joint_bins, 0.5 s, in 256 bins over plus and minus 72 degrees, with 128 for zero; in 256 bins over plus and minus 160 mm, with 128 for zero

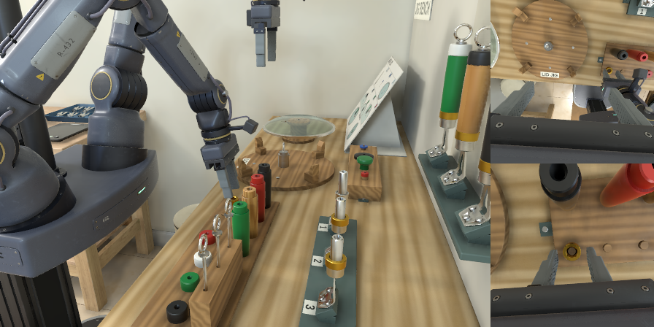R joints -46 59 5 98 -44 40 85, 375 133 38, 21 0 -98, 0 -100 0, 41. L joints -11 10 -11 86 -18 85 2, 428 295 321, 0 0 -100, 0 -100 0, 110. Torso joints 506. Base. Camera 637 -640 421, -26 89 -37, 96 27 -3

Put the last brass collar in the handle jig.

129 132 127 128 123 124 132 0 128 128 128 128 128 128 128 255 129 128 128 128
